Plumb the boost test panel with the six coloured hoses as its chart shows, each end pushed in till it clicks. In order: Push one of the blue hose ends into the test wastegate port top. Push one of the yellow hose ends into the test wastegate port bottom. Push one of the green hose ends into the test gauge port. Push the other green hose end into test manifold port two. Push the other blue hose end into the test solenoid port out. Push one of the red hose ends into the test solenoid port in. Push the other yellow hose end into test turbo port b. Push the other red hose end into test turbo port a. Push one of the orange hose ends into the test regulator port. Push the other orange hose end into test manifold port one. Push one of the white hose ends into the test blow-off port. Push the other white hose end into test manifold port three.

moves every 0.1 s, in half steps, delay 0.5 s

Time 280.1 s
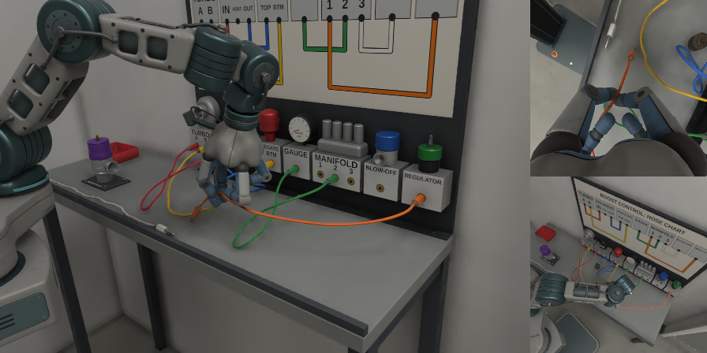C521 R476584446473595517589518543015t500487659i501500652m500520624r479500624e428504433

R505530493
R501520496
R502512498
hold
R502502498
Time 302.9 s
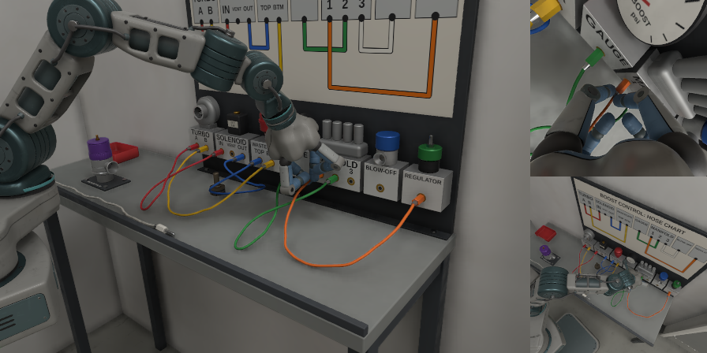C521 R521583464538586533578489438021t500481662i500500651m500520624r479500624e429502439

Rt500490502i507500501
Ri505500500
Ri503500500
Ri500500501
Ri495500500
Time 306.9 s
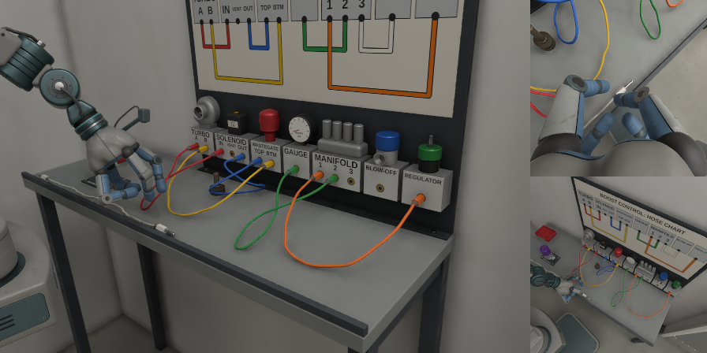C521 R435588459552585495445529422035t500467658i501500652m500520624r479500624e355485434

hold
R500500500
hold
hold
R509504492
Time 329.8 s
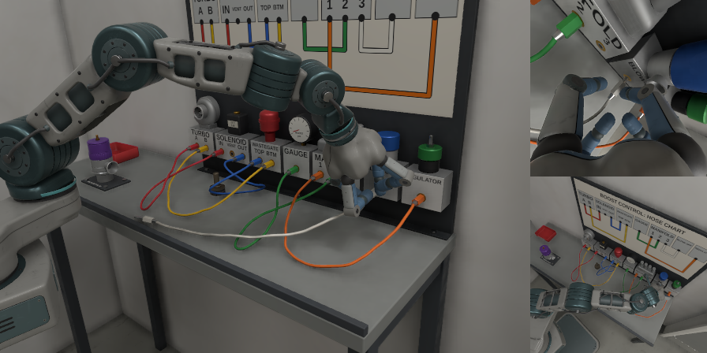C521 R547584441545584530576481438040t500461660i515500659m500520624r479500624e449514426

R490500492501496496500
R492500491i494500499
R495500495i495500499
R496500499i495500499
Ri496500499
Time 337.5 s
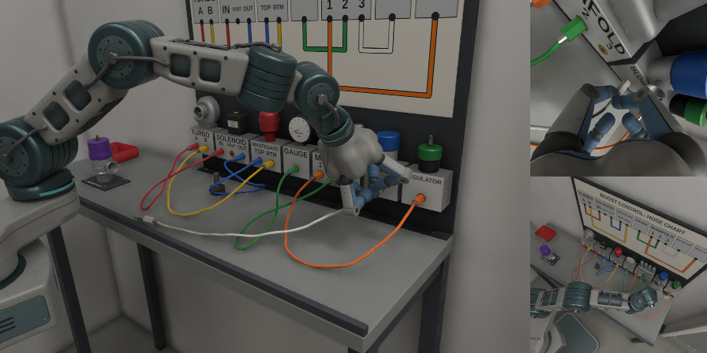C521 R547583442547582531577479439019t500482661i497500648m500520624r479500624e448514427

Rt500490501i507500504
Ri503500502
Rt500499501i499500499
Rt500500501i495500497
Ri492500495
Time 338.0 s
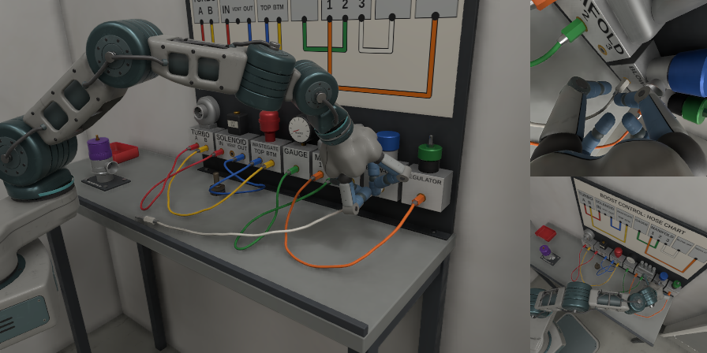C521 R547583442548582531576479439033t500469658i503500653m500520624r479500624e447513427

Ri490500493
Ri490500493
hold
Ri498500498
R497496496i503500502
R492488491i508500505
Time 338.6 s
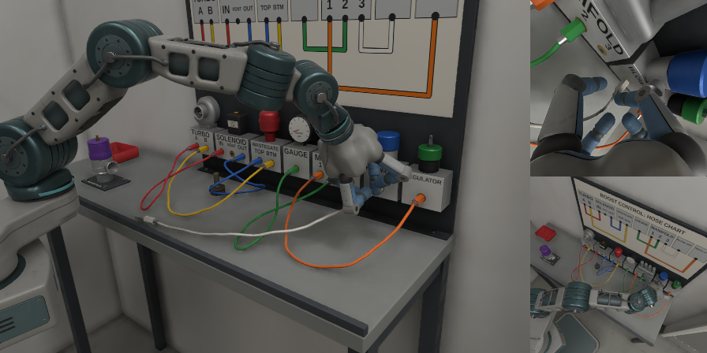C521 R547583442548582531576478439041t500461660i502500652m500520624r479500624e447513427

R477478488500498500500t500501499i508500505e481492495
R459470485498496502500t500504499i504500503
R439470491497486505500t500505498
R425474499496474509500i499500500
R418482509496468513500t500503499i499500499
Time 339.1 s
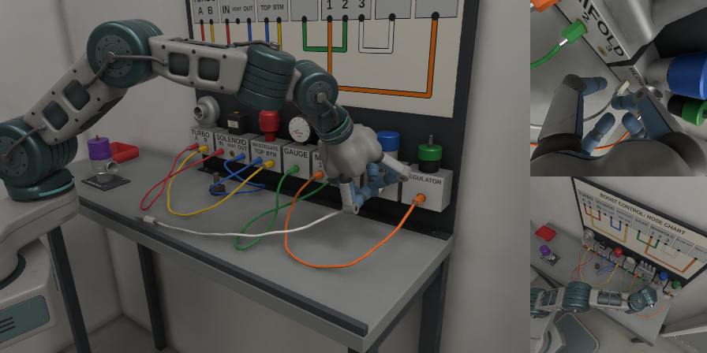C521 R547582442548582531577479439041t500461660i496500648m500520624r479500624e447513427

R417488515497466515500
R416494519495464515500
R414498520495464515500
R415500523495464515500
R415500523494464513500
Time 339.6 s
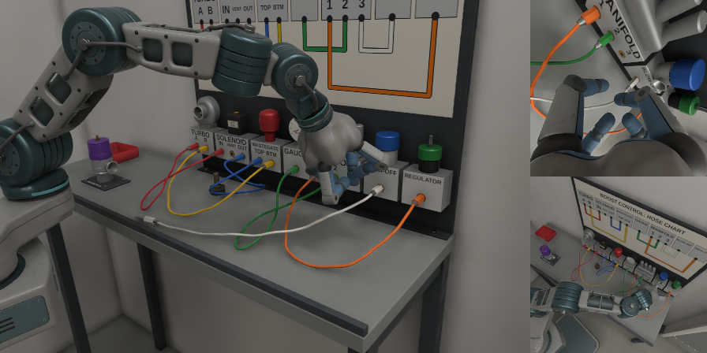C521 R534576440542584534583480448036t500465658i503500652m500520624r479500624e439508425

R417502525494462513500
R416504527497462515500e487500506
R417506527495464515500
R418508529495464515500
R416508531495464515500
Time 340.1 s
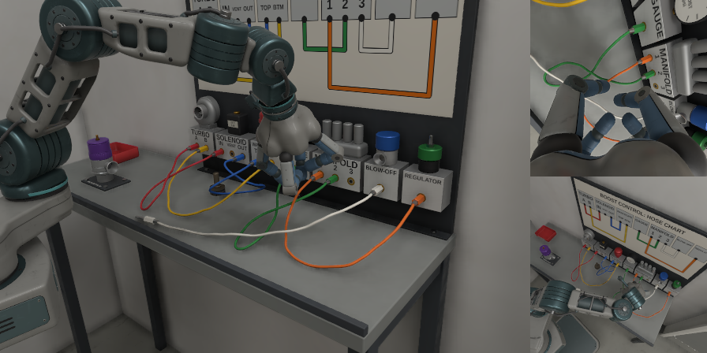C521 R511574445520590540597489477035t500467658i502500651m500520624r479500624e433502426

R418512531495464515500
R418512531495464515500
R418514531494464513500
R418516531494464513500
R418518531494464513500
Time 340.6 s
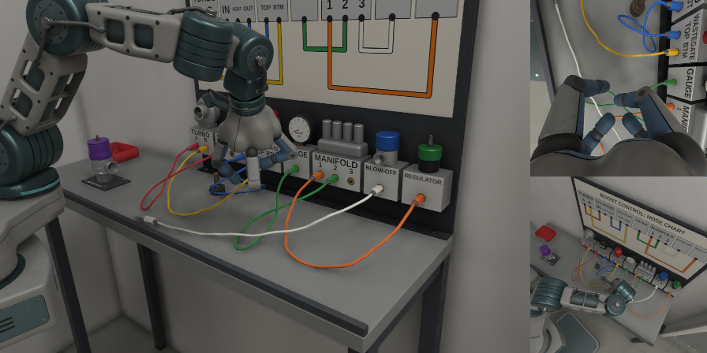C521 R488575452496593538599500510035t500467658i502500651m500520624r479500624e427500429

R422522532495464515500
R422524532494466513500
R422530532494466513500e478522526
R426536530494464513500
R439542525494466513500
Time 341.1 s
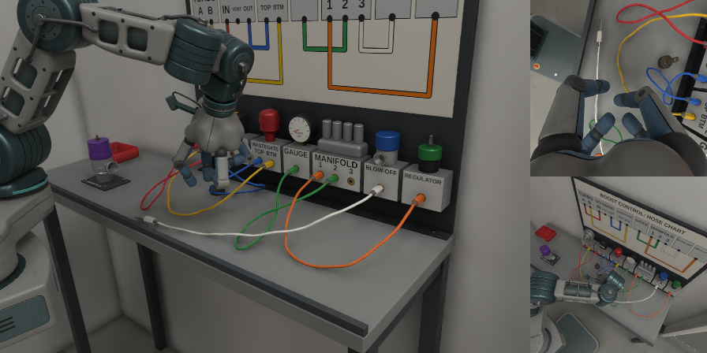C521 R465578459474592528590513542035t500467658i502500651m500520624r479500624e421499435

R457544520496468513500
R474538513497476509500
R489528506499486504500
R496514501
hold
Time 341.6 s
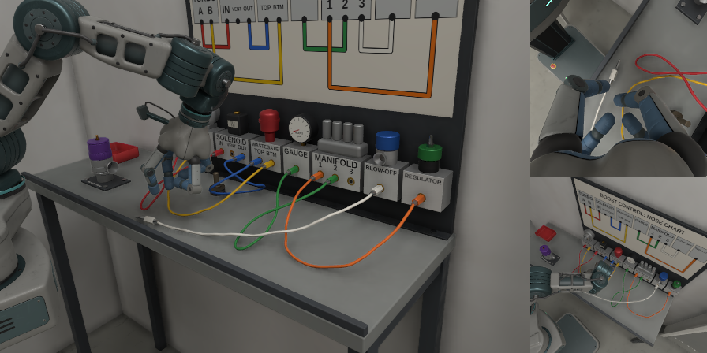C521 R444586467456589512570525567035t500467658i502500651m500520624r479500624e415504442

R500500500
hold
hold
R500502500
R496508501
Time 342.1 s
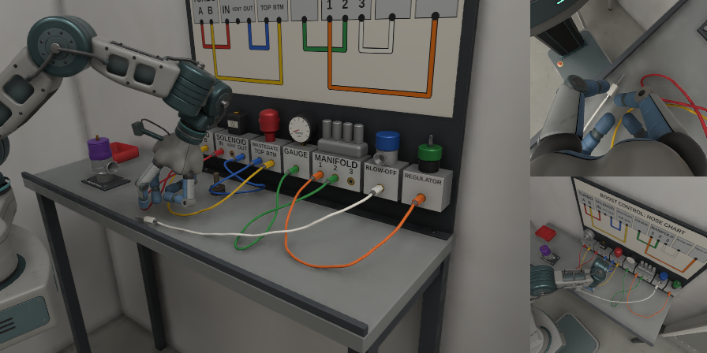C521 R437594470449586501555531578035t500467658i502500651m500520624r479500624e415511446

R492516501498498500500
R490528502
R492534503500498500500
R494532501
R498526500500498498500
R500516500
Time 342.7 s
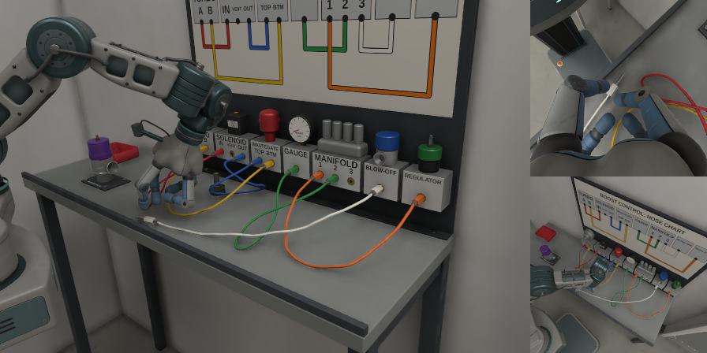C521 R437595470449586502555531578035t500467658i502500651m500520624r479500624e415511446

R500508502
R500506500
Ri499500501
hold
hold
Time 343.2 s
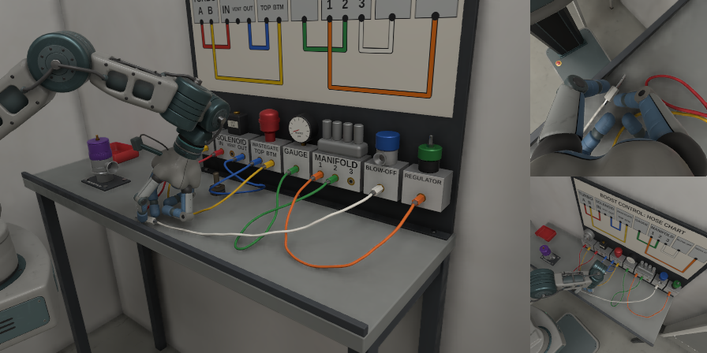C521 R435603470449586500553531579035t500467658i502500651m500520624r479500624e413517446

Rt500505502i499500500
hold
Rt500505502
Rt500505501
Rt500505501
Rt500505501
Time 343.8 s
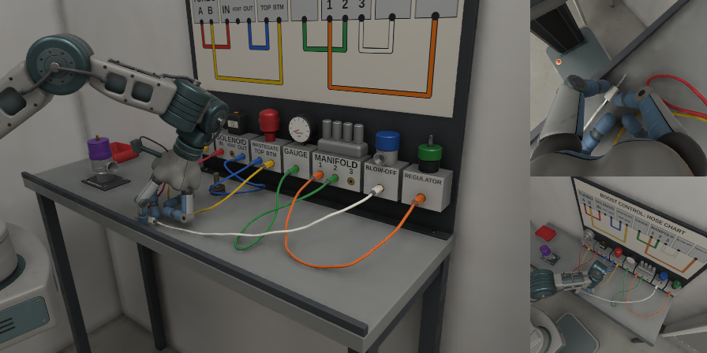C521 R435603470450586500553531579035t500467658i502500652m500520624r479500624e413518446

Rt500506500
Rt500509498
Rt500512496
hold
hold
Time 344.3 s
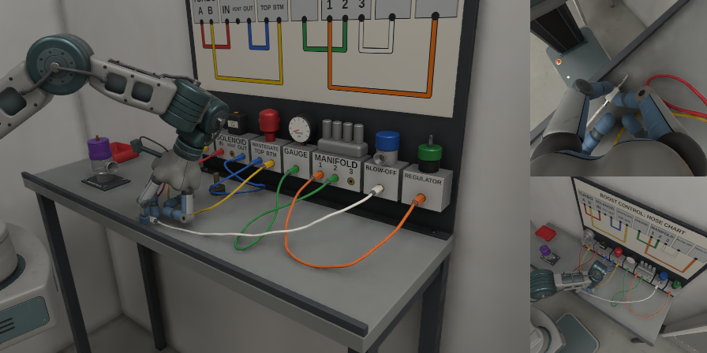C521 R435603470450586500553531579029t500473661i502500652m500520624r479500624e413518446

Rt500509497
R500506502
R500502502
R500496502
R500484502
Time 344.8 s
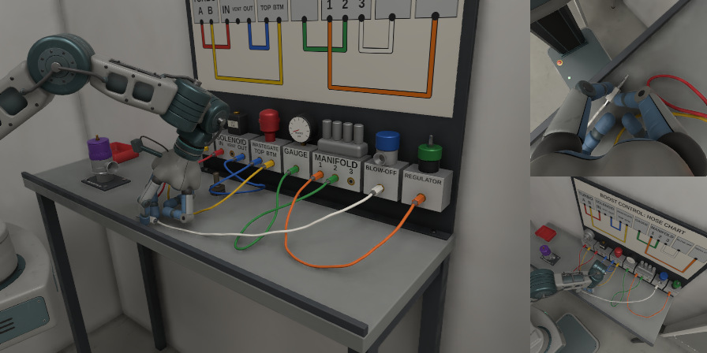C521 R435603470449586499553532579027t500474662i502500652m500520624r479500624e413518446

R502472500
R506460497500502500500
R509450496500508498500
R519442491501520496500
R526436485501530494500
R541434478501536492500
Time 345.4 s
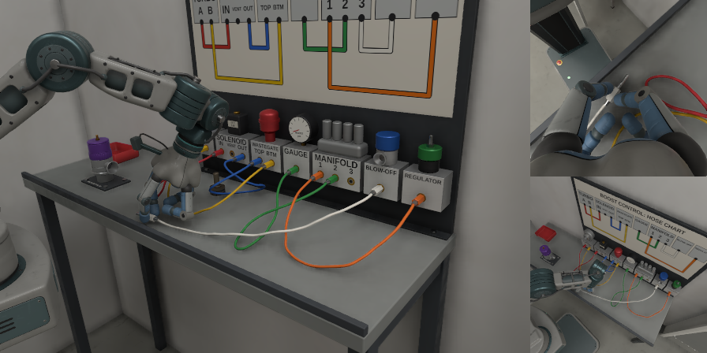C521 R435601470450586500553531579027t500474662i502500652m500520624r479500624e413516446

R553434476501538492500
R562440471501538492500
R569448467501538492500
R573456466501538492500
R579464467501538492500
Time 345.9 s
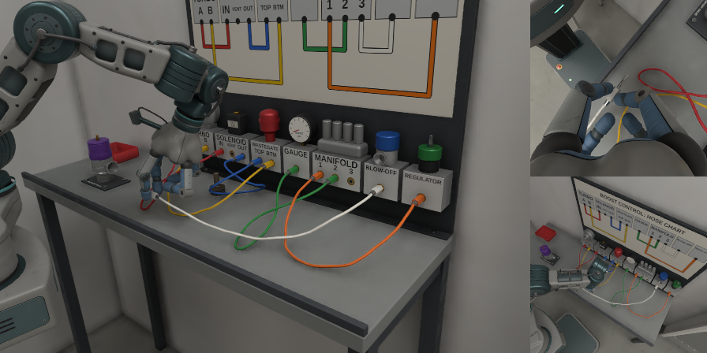C521 R440586468454589508567529569027t500474662i502500652m500520624r479500624e412505444

R581472467501538492500
R583478467500538490500
R585484466502540489500
R586488468502540489500
R588494468500538490500
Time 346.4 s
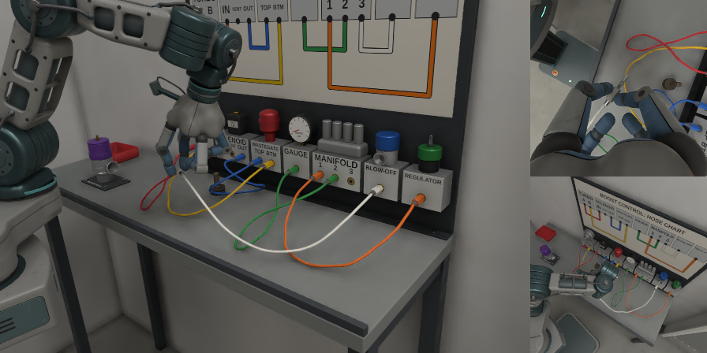C521 R458572461468592522589522541027t500474662i502500652m500520624r479500624e418495438

R586498472500538490500e529514483
R587502474500538490500e526520487
R587508474500538488500
R588514478500538488500
R588520480500538488500
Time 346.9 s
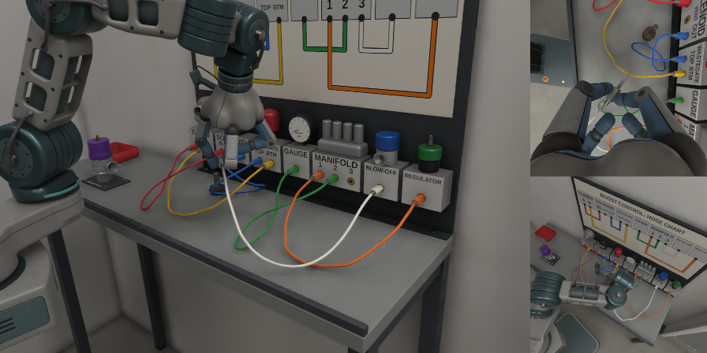C521 R481567453485594531599513507027t500474662i502500652m500520624r479500624e428494430

R589526484498538488500
R586530491498540488500
R577536500500540488500
R569540508500538488500
R553540513498536488500
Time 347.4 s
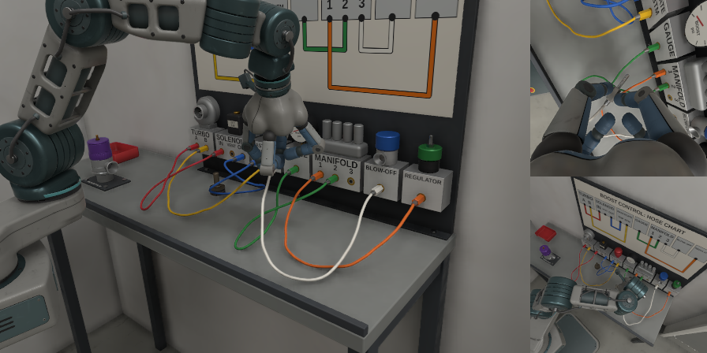C521 R505569446504594533596505472027t500474662i502500652m500520624r479500624e436498426

R537536516498534490500
R521524515499522492500
R510516510499510496500
hold
hold
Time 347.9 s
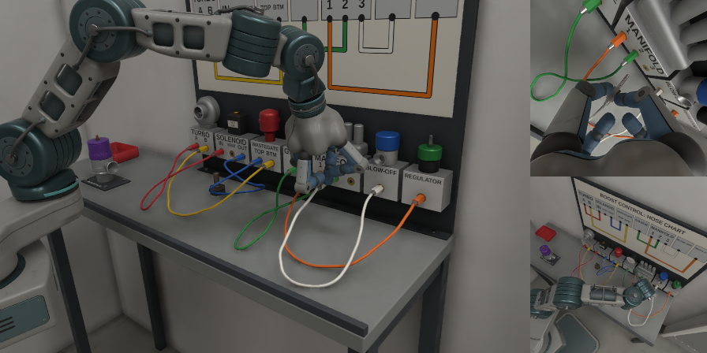C521 R526578445524593528581497441027t500474662i502500652m500520624r479500624e442504428

R498500500498500498500
hold
hold
hold
R503498504
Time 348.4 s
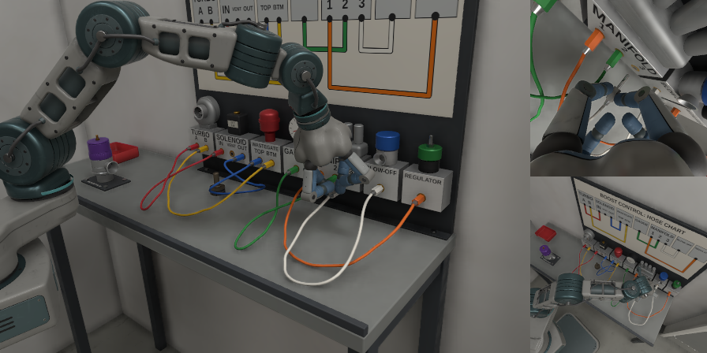C521 R531583447531592524571494430027t500474662i502500652m500520624r479500624e442506433

R507496507500500502500
R512496510
R512496510501500504500
R510496512
R510498510
R507500507
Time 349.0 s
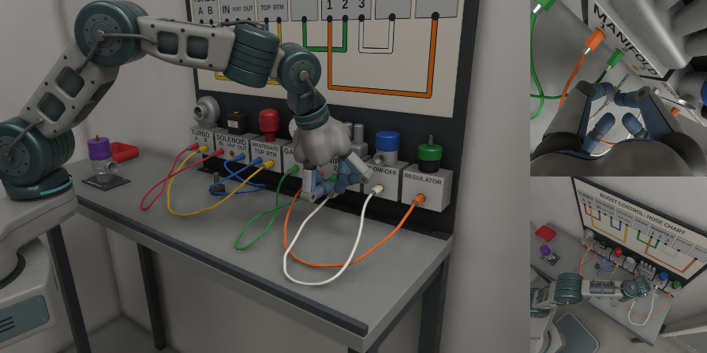C521 R531583447531592523571493430027t500474662i502500652m500520624r479500624e442506433

R505500505
hold
hold
R500498500
hold
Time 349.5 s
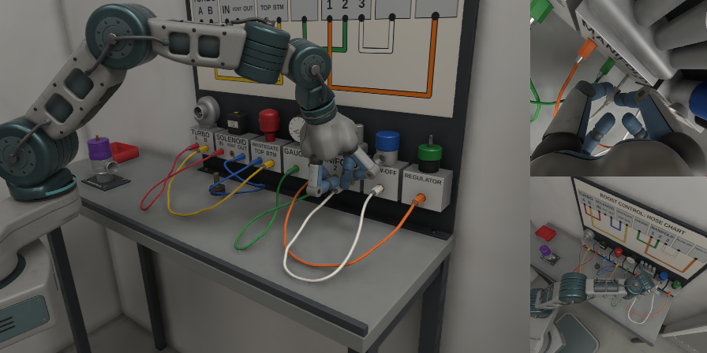C521 R534582450529593523572495430027t500474662i502500652m500520624r479500624e445507434

hold
R503500504502498498500
R505500505504498497500
R507500507509500492500
R508500509516498487500
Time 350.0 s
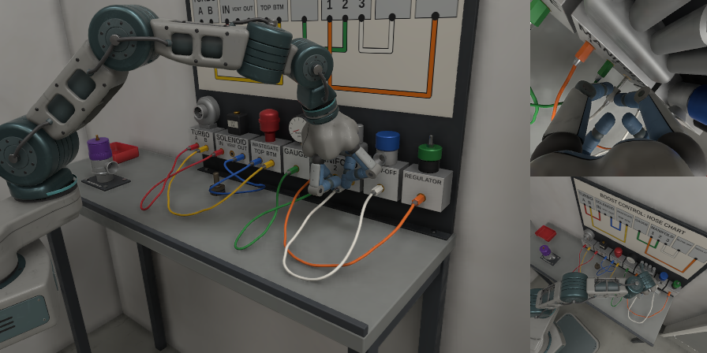C521 R534582451529593523571495430027t500474662i502500652m500520624r479500624e446508434

R506498509518498485500e489502486
R508500509516498485500e488508490
R505500507510500490500e495504493
Re496502499
R503502504502500500500
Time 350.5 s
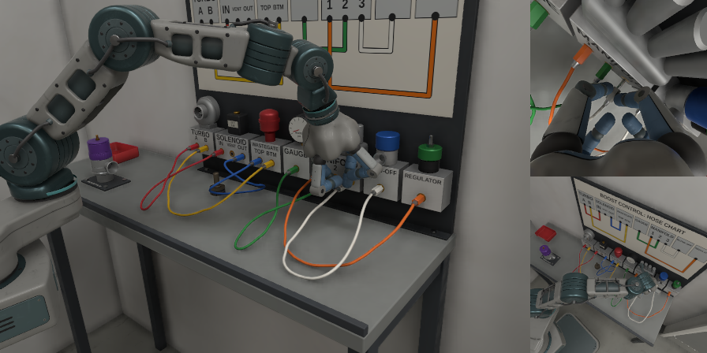C521 R536582452531591526572495430027t500474662i502500652m500520624r479500624e446508433

hold
hold
hold
R502500502
hold
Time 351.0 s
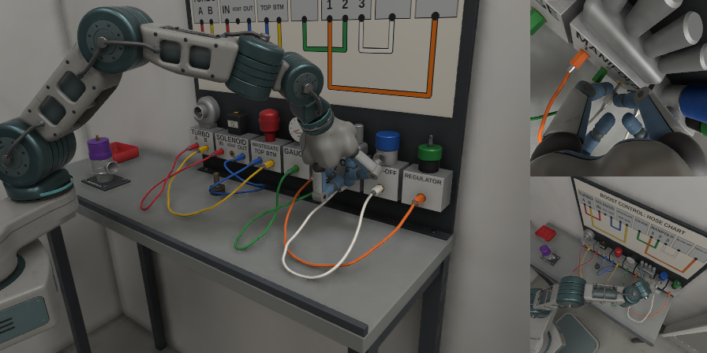C521 R537582453539585536572496431027t500474662i500500651m500520624r479500624e443509431

hold
hold
Rt500519493
Rt500520492
Rt500522491
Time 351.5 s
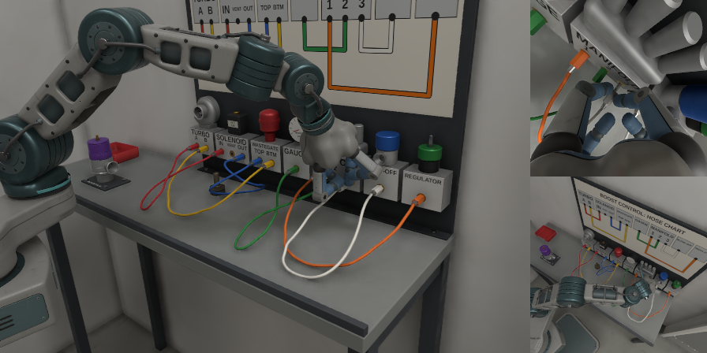C521 R537582453539584536572496431027t500474662i500500651m500520624r479500624e444509431

Rt500523489
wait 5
R505500503
R507500505
R508500509
R508500509
hold
hold
Rt500498499i502500501
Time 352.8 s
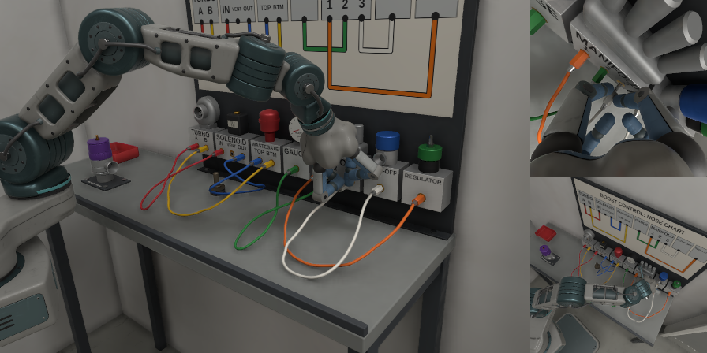C521 R537582454539584537572496431026t500475661i500500651m500520624r479500624e444509430

Rt500492498i503500502
Rt500492498i505500503
Rt500492497
Rt500495499i501500500
Rt500495501i499500499
Rt500496503i497500498
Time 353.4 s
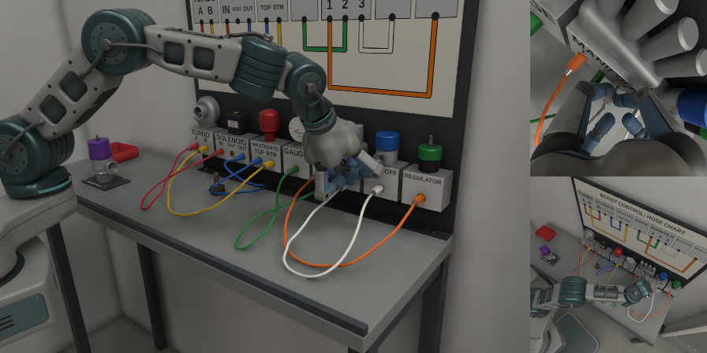C521 R538582455539584537572496431027t500475661i500500651m500520624r479500624e445509431

Rt500498504
Rt500500504i499500499
hold
hold
Rt500498499i500500501
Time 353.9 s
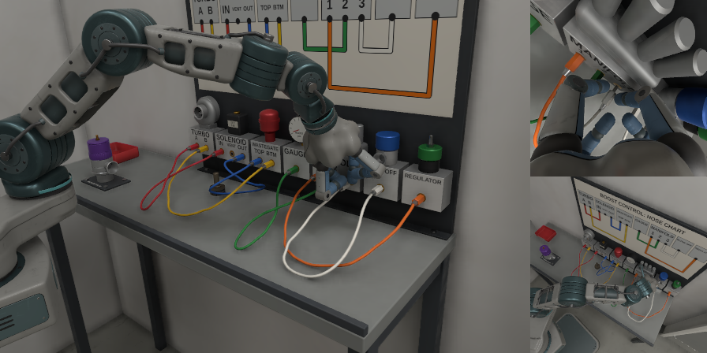C521 R538582455540584536572496431035t500466658i503500652m500520624r479500624e445509431

Rt500497496
R498504498498498500500t500491497
R495504493498496500500t500491496
R488504488496494501500t500491498
R481508487496492503500t500493501
R477508486496490503500t500496505
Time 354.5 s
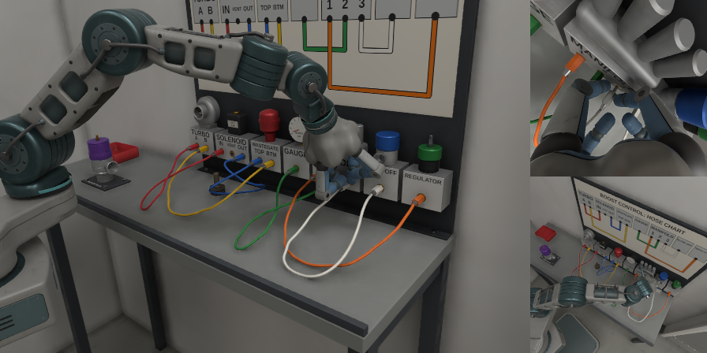C521 R538582455539584537572496431033t500469662i501500651m500520624r479500624e445509431

R481508487496490501500t500499505i500500499
R482508491496492501500t500498503
R485508495496494503500t500498502i500500498
R489506496t500497501i500500499
hold
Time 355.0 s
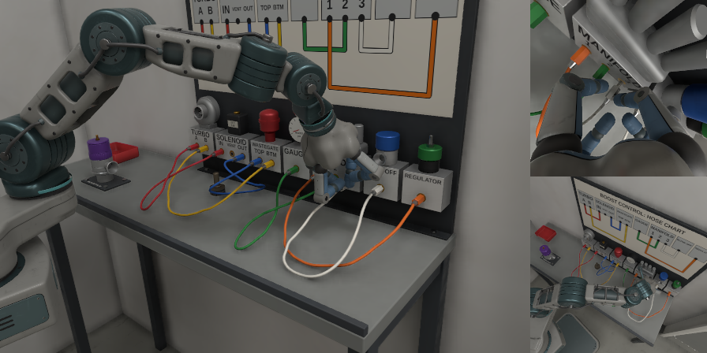C521 R536583452537585536575496434037t500464656i501500652m500520624r479500624e444509430

Ri499500500
R496502501i499500501
Rt500512499
Rt500511501i499500501
Rt500512501
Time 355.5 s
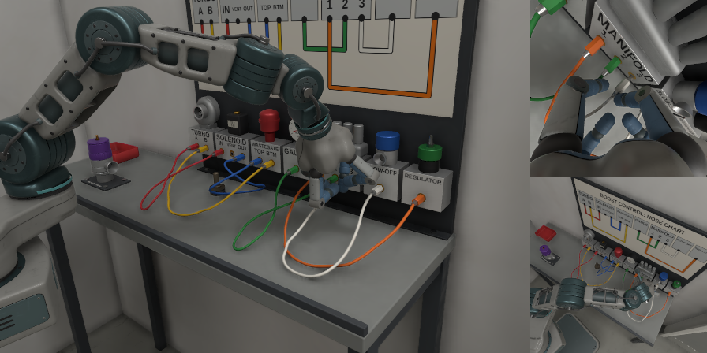C521 R533584450535587536578495438036t500465660i502500651m500520624r479500624e443508429

Rt500514498
Rt500514497i498500499
Rt500519493i498500498
Rt500521492i497500497
Rt500524489
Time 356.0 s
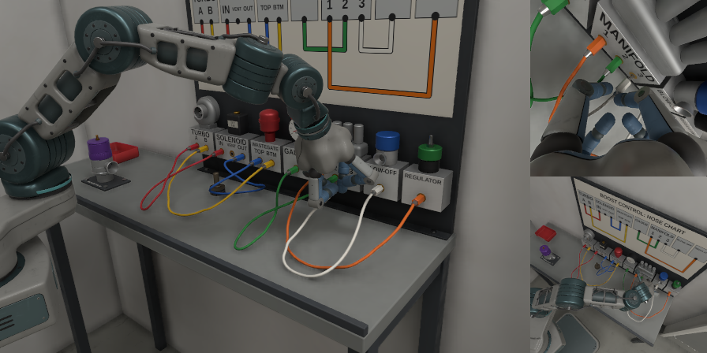C521 R532584450534587536578495438027t500475661i502500652m500520624r479500624e443508429

Rt500526486i496500496
Rt500527485
Ri501500501
hold
Rt500509496i506500505
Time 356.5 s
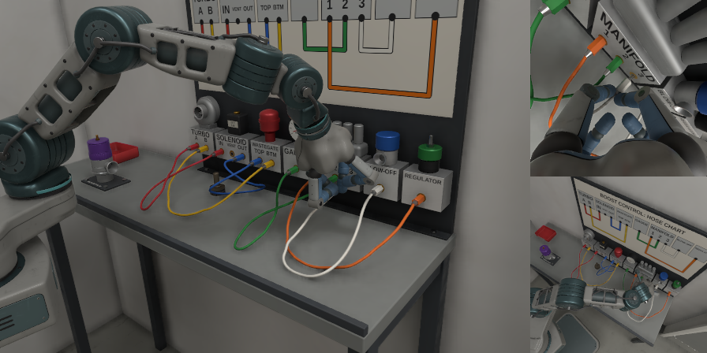C521 R532584450534587536578495438021t500481662i502500652m500520624r479500624e443508429

Rt500513493i507500506
Rt500517491i508500506
R502498502t500522487i510500507
R505496505t500525485i512500508
R510496508t500526484i514500508
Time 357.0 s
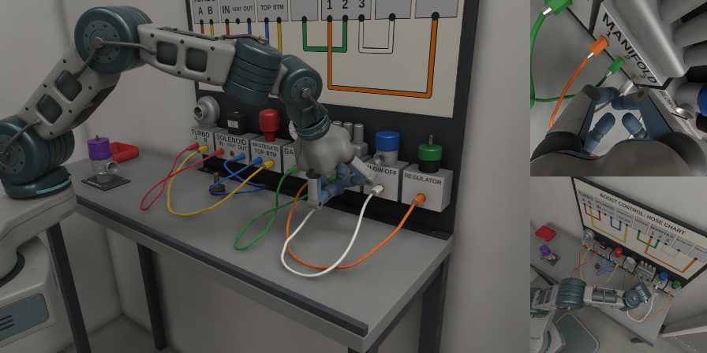C521 R532584450534587536579495438016t500486660i497500647m500520624r479500624e443508429

R513498514
R518498519t500507497i506500505
R520496523t500510495
R525498526t500515493i508500506
R523498524t500521489i513500509
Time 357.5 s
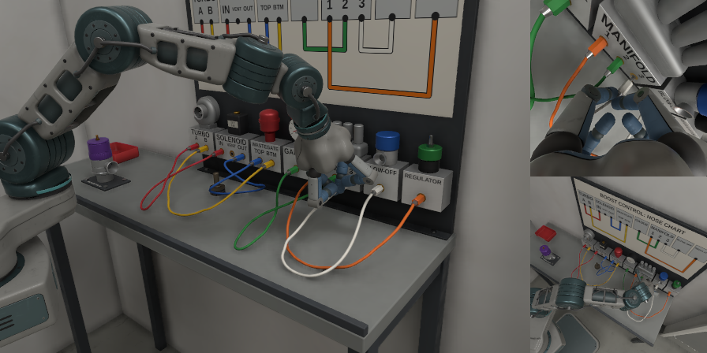C521 R532584450534587536579495438016t500486660i496500647m500520624r479500624e443508429

R520498521t500525486i514500509
R519496517t500526484
R517496515
R514496512
R509496504
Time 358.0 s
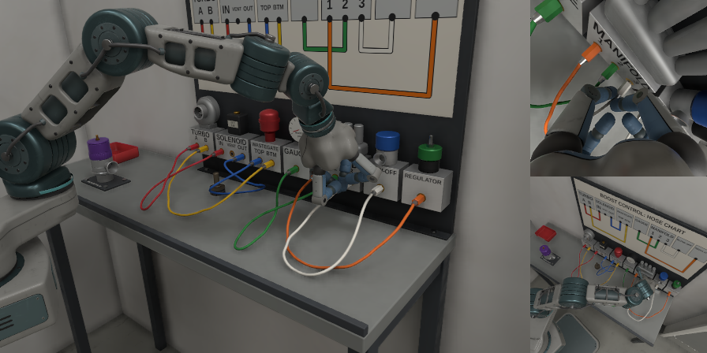C521 R535584453533587536579495439017t500485660i494500645m500520624r479500624e446509430

R504496499
R501496496
R499496492
Rt500507497i508500507
Rt500511495i510500507
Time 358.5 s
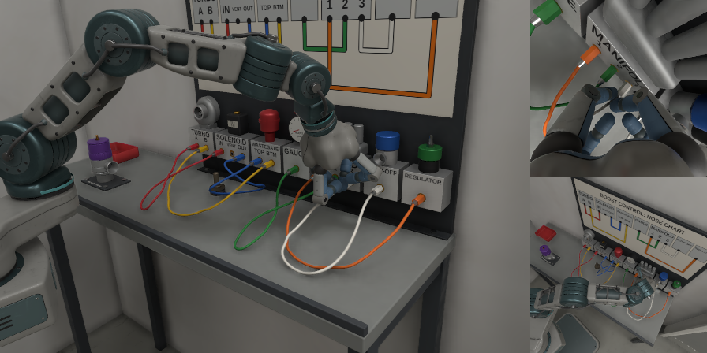C521 R535584453533587536579496439016t500486659i493500644m500520624r479500624e447510430

R501496492t500515493i513500509
Rt500520490i514500509
Rt500507494
Rt500491499i514500509
R499498496
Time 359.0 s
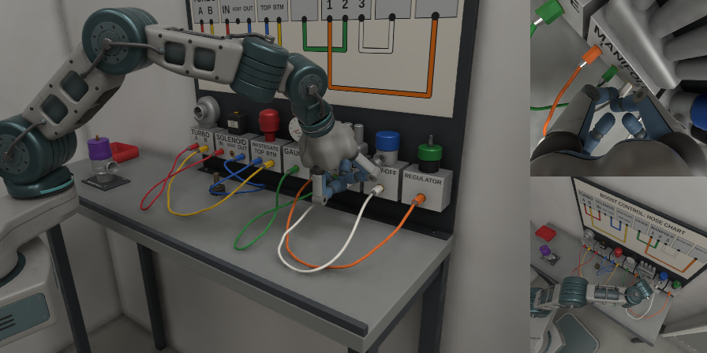C521 R534584453534587536579495439016t500485660i494500645m500520624r479500624e445509430

Rt500491498i514500509
Rt500491497i511500507
Rt500491500i504500504
Rt500495502i497500501
R499502506t500499502i492500498
Ri489500495
